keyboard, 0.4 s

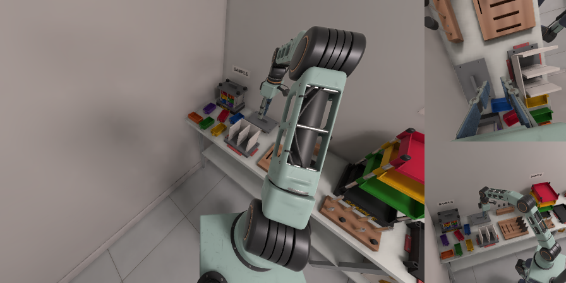R 278 512 611, -1 100 -3, -69 -3 -72, 32. Base. Camera 647, 0 78 63, 100 0 0

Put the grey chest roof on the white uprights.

> d36 f25 w51 i1 l1
